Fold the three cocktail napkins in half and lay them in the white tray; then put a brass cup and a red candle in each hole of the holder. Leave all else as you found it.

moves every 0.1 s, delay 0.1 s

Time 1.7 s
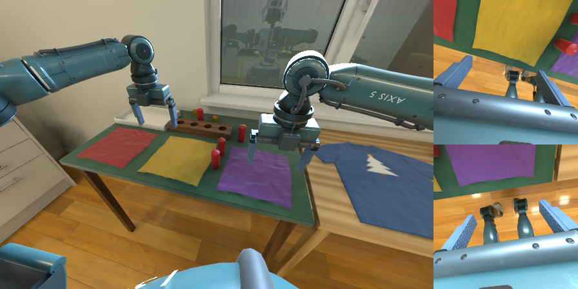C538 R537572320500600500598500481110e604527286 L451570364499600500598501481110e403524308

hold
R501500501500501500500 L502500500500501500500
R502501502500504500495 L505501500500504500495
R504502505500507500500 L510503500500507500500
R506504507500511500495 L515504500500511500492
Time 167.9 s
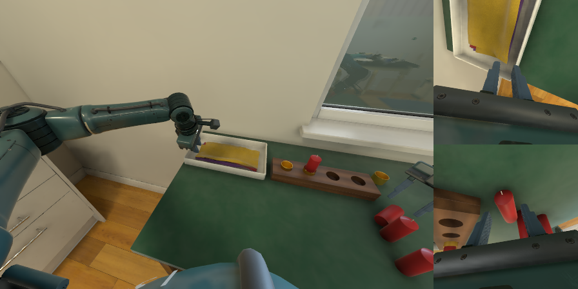C538 R640609313454587481540500408044e626547261 L483596365510593536475538411021e409542314

R497505499
R497505499
R498505499
R498505499e501498500
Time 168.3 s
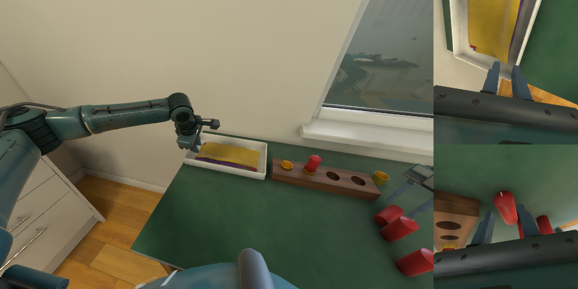C538 R639611312454587480539500408041e627548259 L483596365510593536475538411021e409542314

R497505499
R497505499
R497505498
R497505498
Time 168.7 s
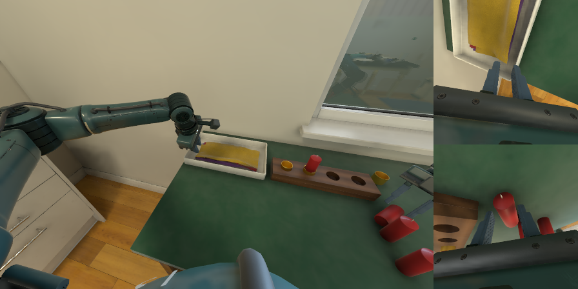C538 R638613312454587481540500408041e627547259 L483596365510593536475538411021e409542314

R498505499
R498505499
R497505499
R497505499
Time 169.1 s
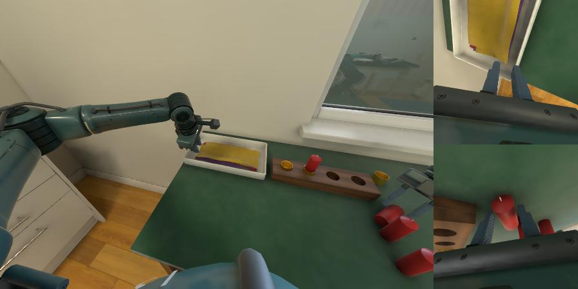C538 R637615311454587481540500408041e628548258 L483596365510593536475538411021e409542314

R497505499
R498504499
hold
hold
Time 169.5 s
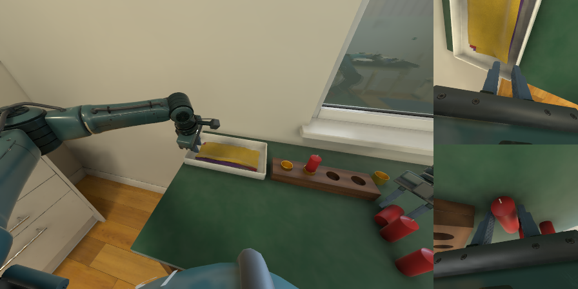C538 R636617311454587481540500408041e628548257 L483596365510593536475538411021e409542314

hold
R500500500500500500493
hold
hold
R500500500500500500493
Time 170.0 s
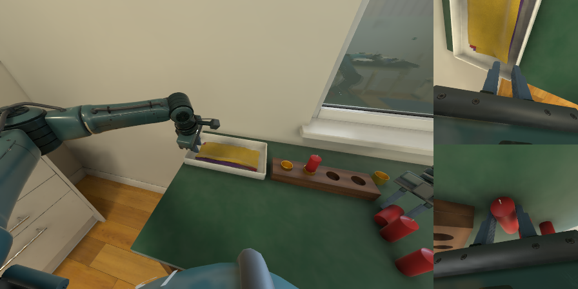C538 R636617311454587481540500408035e628548257 L483596365510593536475538411021e409542314

hold
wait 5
R500496500
R501490500
R502480501
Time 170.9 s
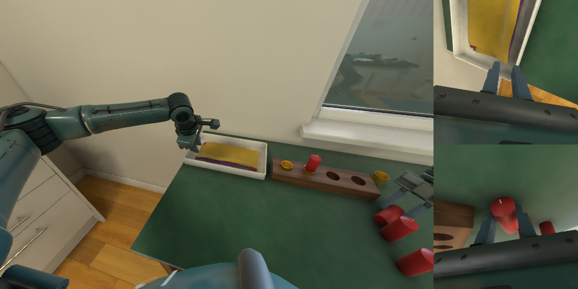C538 R636616311454587481540500408034e628548257 L483596365510593536475538411021e409542314

R502473501
R503466501
R504461501
R503460501
